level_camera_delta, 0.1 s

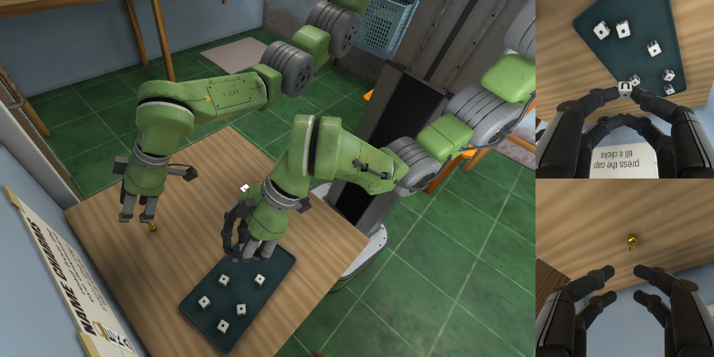R -231 490 306, -41 91 -12, 28 0 -96, 22, tips 18 -19 147, 18 19 147, -18 19 147, -18 -19 147. L -13 467 217, -39 91 -15, 37 0 -93, 9, tips 18 13 146, 18 -13 146, -18 -5 142, -18 5 142. Base. Camera 571, 7 77 63, 100 -9 0

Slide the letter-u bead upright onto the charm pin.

R500500500500500500501i500500500m500500500r500500500 L506477541500487499491t500476487i500534479m500526484r500475484 B500500500
